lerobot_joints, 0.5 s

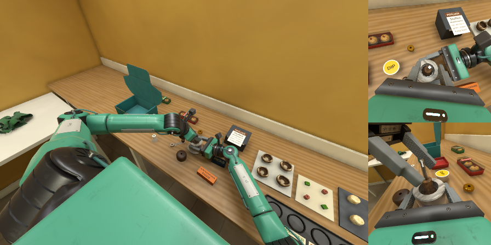R joints 33 -7 -52 64 -90 45 -75, 544 289 58, -2 97 -25, 100 3 0, 73. L joints 30 66 -50 124 -139 53 35, 544 283 121, 59 -26 -76, -40 -92 0, 46. Torso joints 774. Base. Head 37 44. Camera 122 52 688, 57 42 -70, 60 -80 0
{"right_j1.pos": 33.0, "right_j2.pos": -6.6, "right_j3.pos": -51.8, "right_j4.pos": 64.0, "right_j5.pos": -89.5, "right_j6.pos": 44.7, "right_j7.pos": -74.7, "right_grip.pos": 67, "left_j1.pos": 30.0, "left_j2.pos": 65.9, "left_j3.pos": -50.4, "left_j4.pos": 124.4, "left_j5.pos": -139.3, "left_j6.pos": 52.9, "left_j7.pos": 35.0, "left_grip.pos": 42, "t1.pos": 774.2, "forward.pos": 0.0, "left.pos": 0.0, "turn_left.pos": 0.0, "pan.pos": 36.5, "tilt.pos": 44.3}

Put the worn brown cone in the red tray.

{"right_j1.pos": 33.0, "right_j2.pos": -6.5, "right_j3.pos": -51.8, "right_j4.pos": 64.2, "right_j5.pos": -89.5, "right_j6.pos": 44.6, "right_j7.pos": -74.7, "right_grip.pos": 59, "left_j1.pos": 27.9, "left_j2.pos": 65.1, "left_j3.pos": -51.0, "left_j4.pos": 122.6, "left_j5.pos": -141.4, "left_j6.pos": 50.6, "left_j7.pos": 34.9, "left_grip.pos": 12, "t1.pos": 774.4, "forward.pos": 0.0, "left.pos": -0.1, "turn_left.pos": 0.0, "pan.pos": 36.5, "tilt.pos": 44.3}
